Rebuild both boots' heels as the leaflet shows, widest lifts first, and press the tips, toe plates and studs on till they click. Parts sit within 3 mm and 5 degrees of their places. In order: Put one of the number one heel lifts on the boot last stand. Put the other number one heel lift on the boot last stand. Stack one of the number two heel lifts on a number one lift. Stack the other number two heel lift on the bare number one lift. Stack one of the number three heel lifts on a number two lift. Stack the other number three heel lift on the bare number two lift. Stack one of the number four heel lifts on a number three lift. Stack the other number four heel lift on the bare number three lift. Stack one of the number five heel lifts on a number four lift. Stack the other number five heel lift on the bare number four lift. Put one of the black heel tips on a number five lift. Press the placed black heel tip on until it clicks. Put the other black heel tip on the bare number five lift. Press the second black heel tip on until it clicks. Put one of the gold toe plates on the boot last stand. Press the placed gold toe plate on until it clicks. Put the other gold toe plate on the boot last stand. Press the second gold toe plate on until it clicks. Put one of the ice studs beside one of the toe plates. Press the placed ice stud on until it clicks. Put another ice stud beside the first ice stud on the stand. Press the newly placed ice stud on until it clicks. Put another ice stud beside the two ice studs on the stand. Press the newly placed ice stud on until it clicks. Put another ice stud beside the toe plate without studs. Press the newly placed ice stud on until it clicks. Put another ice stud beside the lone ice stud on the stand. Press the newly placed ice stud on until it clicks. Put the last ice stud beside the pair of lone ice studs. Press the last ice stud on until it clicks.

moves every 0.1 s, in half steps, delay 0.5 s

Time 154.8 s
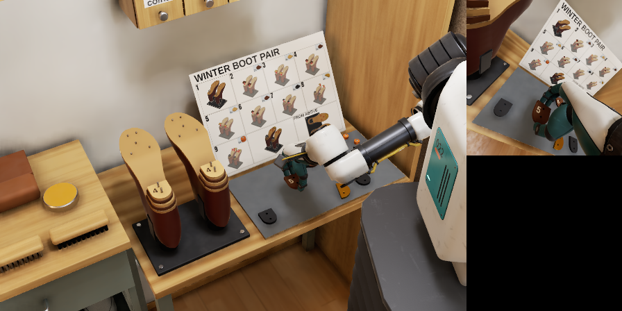C543 R526763512500600500461500592043t515517624i523576625m506576625r490541561l479540555e614694500

R397426466501488498500
R397438469500488500500
R412458476500492500500
R437480483
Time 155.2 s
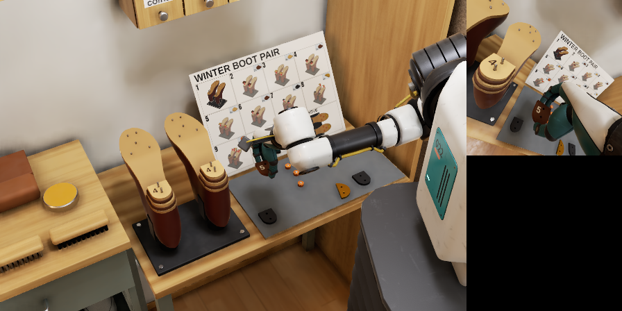C543 R508744505500600500462500593043t515517624i523576625m506576625r490541561l479540555e597705495

R468504489502498501500
R488518496
R500518497
R501510498
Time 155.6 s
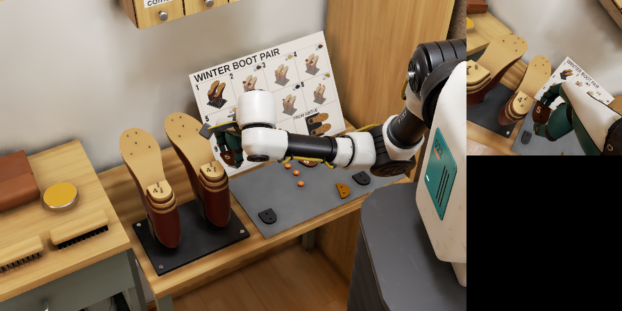C543 R486728498500600500455500589043t515517624i523576625m506576625r490541561l479540555e566716476

hold
hold
hold
hold
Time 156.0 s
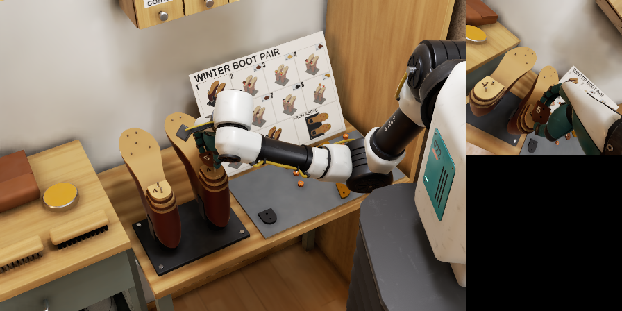C543 R479729496501600500454500589043t515518624i523576625m506576625r490541561l479540555e563717472

hold
R502496497
hold
R502496497
hold
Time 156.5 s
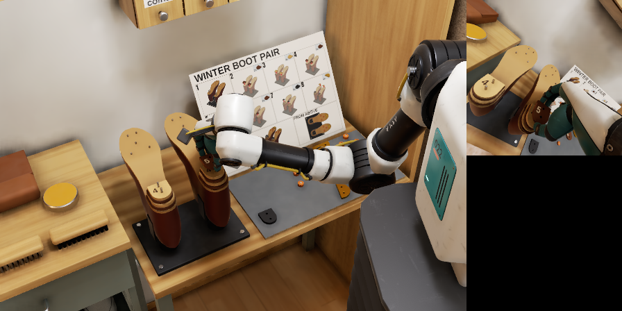C543 R479730496500600500454500589043t515518624i523576625m506576625r490541561l479540555e563717472

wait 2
R501500498
R501504498
R501506498
R500506497
R500508497
R500508497
hold
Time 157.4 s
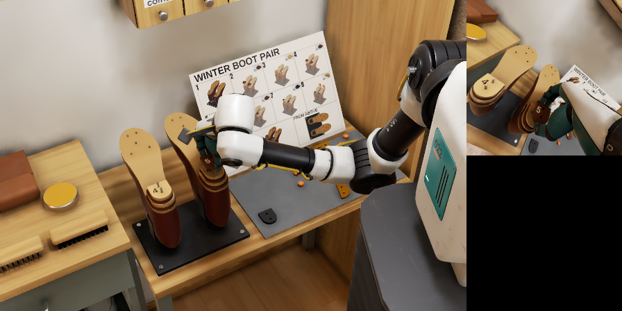C543 R480731496500600500454500589043t515517624i523576625m506576625r490541561l479540555e563717472

hold
hold
R501506498
R501512498
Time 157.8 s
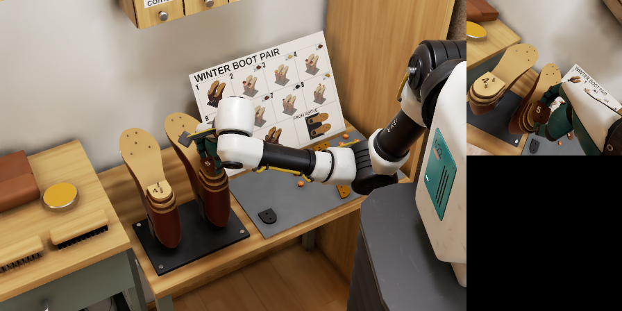C543 R479733496500600500454500589043t515517624i523576625m506576625r490541561l479540555e564718471

R501510498
hold
hold
hold
Rt499503500i500499500m500499500
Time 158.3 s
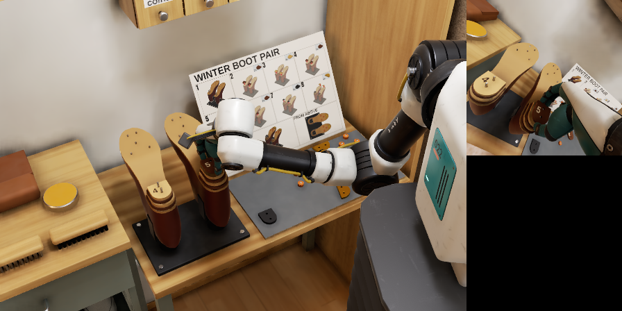C543 R479734496500600500454500589043t515518624i523576625m506576625r490541561l479540555e565718471

Rt500501500i500499500m500499500
Rt500498500i500502500m500502500
Rt500496500i500504500m500504500
Rt500496500i500504500m500504500
Rm500503500r500500501l500500501
R500498497m500502500r500500502l500500502
Ri500501500
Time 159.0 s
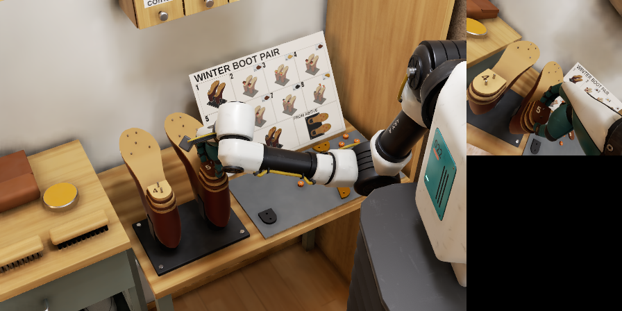C543 R480735496500600500454500589044t515517624i523576625m506576625r490541561l479540555e565718471

R500490497t500498500i500503500m500502500r500500502l500500502
R500474497m500502500r500500502l500500502
R506466505r500500502
R518468517500502500500r500500502
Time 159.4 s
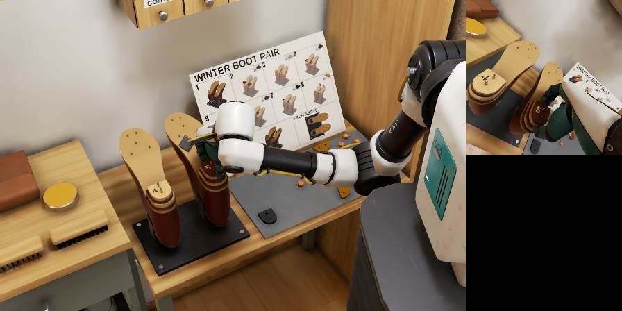C543 R480735496500600500454500589052t515513624i523580625m506580625r490541561l479540555e565718471

R536484539498506499500r500500502l501500501
R555498562500514500500
R570520579500522500500l501499501
R575542583500528500500
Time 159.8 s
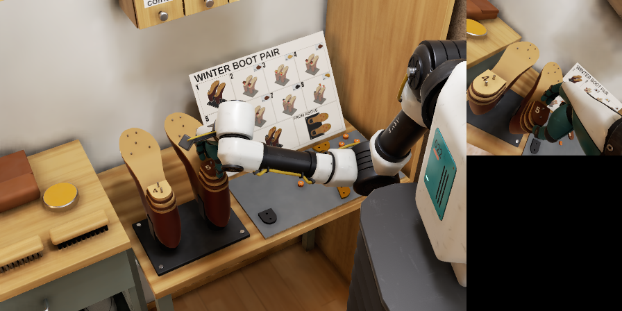C543 R479734496500600500454500589056t515512624i524582625m506582625r490541563l478540558e565718471

R574562577500530500500
R572576567500530500500
R573582563500526500500
R572582560500520500500
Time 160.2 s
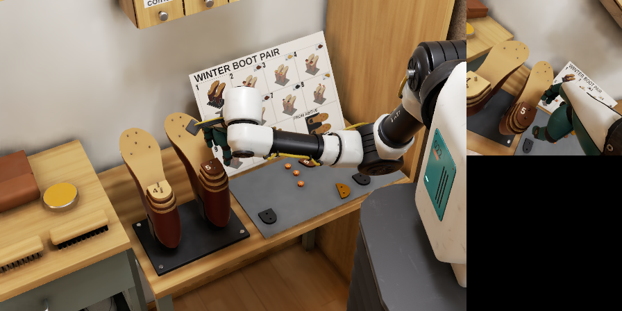C543 R486730504500600500458500591057t515511624i524583625m506583625r490541566l479540559e571713485

R577580561500512500500
R580578564500506500500
R586574566
R587570567
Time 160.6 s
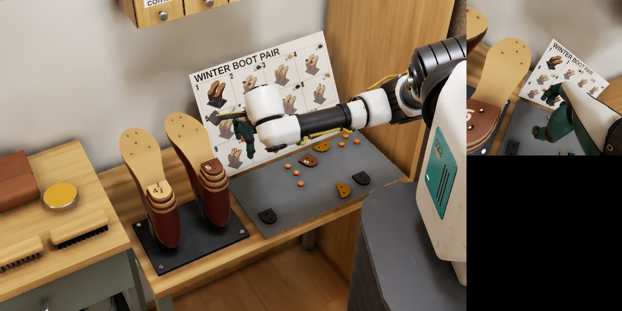C543 R502745522500600500479500598057t515511624i524583625m506583625r490541566l479539560e590695507

R588564565500496500500
R587560567501492498500
R578552560503490500500
R565542547502492501500
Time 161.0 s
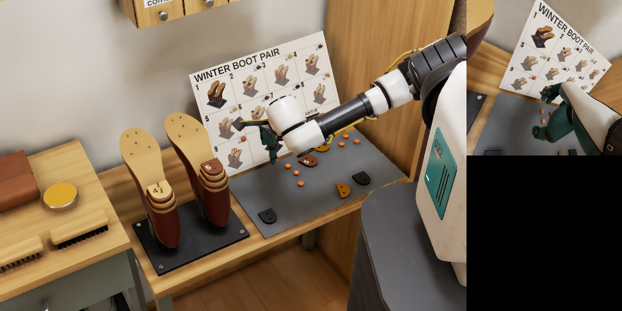C543 R516759533500600500486500599057t515511624i524583625m506583625r490541566l479539560e597687512

R545532531500494500500
R520526516
R505520504
R497510498
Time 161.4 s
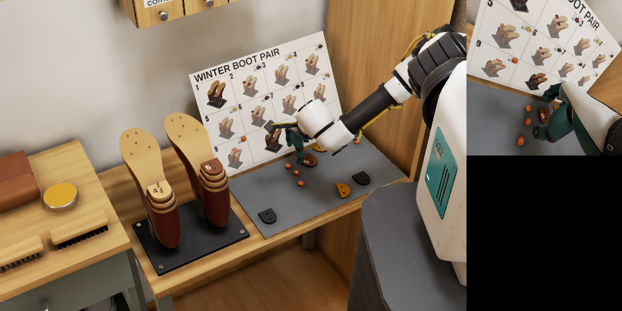C543 R536775549500600500483500599057t515511624i524583625m506583625r490541566l479539560e606678515

R498502496
R500498497
hold
hold
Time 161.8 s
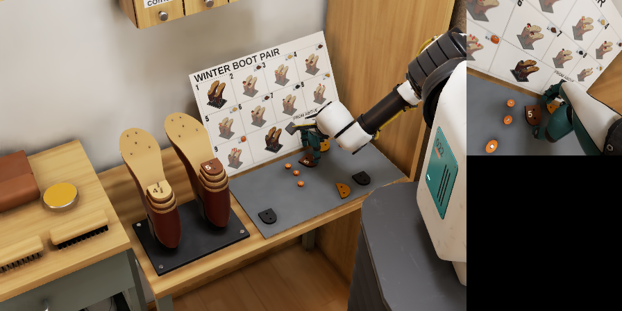C543 R544781555500600500479500598057t515511624i524583625m506583625r490541566l479539560e608680513

hold
hold
hold
R497496498
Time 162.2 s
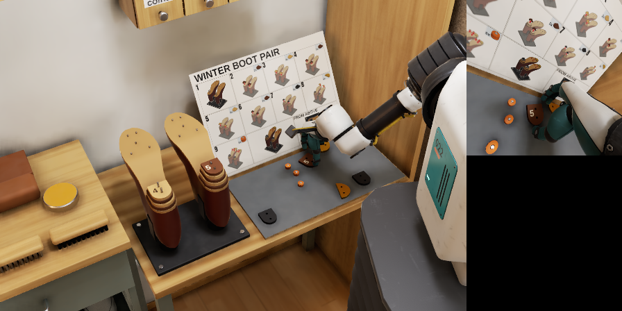C543 R544783555500600500480500598057t515511624i524583625m506583625r490541566l479539560e609683511

R496496499
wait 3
R497504498
R497510498
R498516499
